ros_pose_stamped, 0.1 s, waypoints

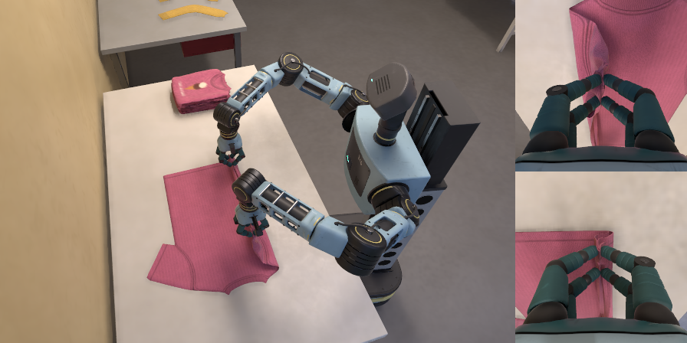R 533 -130 46, 0 1 -100, -98 -19 0, 0, tips 19 -11 129, 19 6 127, -19 7 128, -19 -9 128. L 485 191 101, -1 -1 -100, 98 20 -1, 0, tips 19 9 129, 19 -6 127, -19 -7 129, -19 7 129. Base. Camera 514 731 1057, -6 -62 -78, -100 10 0
right_pose: {position: {x: 0.5329, y: -0.1302, z: 0.0464}, orientation: {x: -0.773, y: 0.635, z: 0.002, w: 0.003}}
right_gripper: {position: 0.0003}
right_thumb: {thumb_x: 0.0185, thumb_y: -0.0106, thumb_z: 0.1289}
right_index: {index_x: 0.0186, index_y: 0.0059, index_z: 0.1274}
right_middle: {middle_x: -0.0186, middle_y: 0.0067, middle_z: 0.1281}
right_ring: {ring_x: -0.0186, ring_y: -0.0089, ring_z: 0.1285}
left_pose: {position: {x: 0.4850, y: 0.1914, z: 0.1010}, orientation: {x: -0.633, y: -0.774, z: 0.006, w: 0.001}}
left_gripper: {position: 0.0000}
left_thumb: {thumb_x: 0.0186, thumb_y: 0.0090, thumb_z: 0.1285}
left_index: {index_x: 0.0186, index_y: -0.0065, index_z: 0.1274}
left_middle: {middle_x: -0.0186, middle_y: -0.0071, middle_z: 0.1286}
left_ring: {ring_x: -0.0186, ring_y: 0.0069, ring_z: 0.1285}
base: {forward: 0.0000, left: 0.0000, turn_left: 0.000}

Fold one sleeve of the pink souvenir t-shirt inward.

right_pose: {position: {x: 0.5394, y: -0.1290, z: 0.0392}, orientation: {x: -0.771, y: 0.637, z: 0.002, w: 0.000}}
right_gripper: {position: 0.0000}
right_thumb: {thumb_x: 0.0186, thumb_y: 0.0103, thumb_z: 0.1178}
right_index: {index_x: 0.0186, index_y: -0.0221, index_z: 0.1084}
right_middle: {middle_x: -0.0186, middle_y: -0.0209, middle_z: 0.1093}
right_ring: {ring_x: -0.0186, ring_y: 0.0212, ring_z: 0.1084}
left_pose: {position: {x: 0.5232, y: 0.1985, z: 0.0720}, orientation: {x: -0.634, y: -0.773, z: -0.002, w: 0.002}}
left_thumb: {thumb_x: 0.0186, thumb_y: -0.0105, thumb_z: 0.1175}
left_index: {index_x: 0.0186, index_y: 0.0213, index_z: 0.1089}
left_middle: {middle_x: -0.0186, middle_y: 0.0225, middle_z: 0.1082}
left_ring: {ring_x: -0.0186, ring_y: -0.0220, ring_z: 0.1084}
base: {forward: 0.0004, left: -0.0005, turn_left: 0.000}
